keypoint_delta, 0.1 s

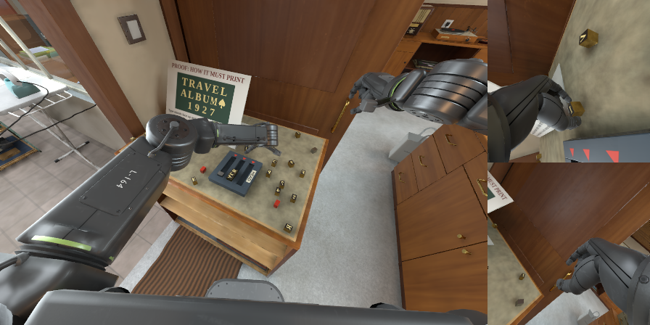R 288 225 397, 2 88 47, 4 -47 88, 19, tips 12 17 104, 12 61 105, 6 36 63, -9 34 55, -18 32 50. L 14 503 507, -49 87 7, -15 0 -99, 19, tips 13 -17 105, 13 -61 105, 5 -36 63, -9 -34 55, -18 -33 50. Base. Camera 539, 0 76 65, 100 0 0

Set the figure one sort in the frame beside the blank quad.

R500500500t500500500i500500500m500500500l500500500 L500500500501500506499500494t500497499i500503499m500500499r500500500l500500500 B500500500
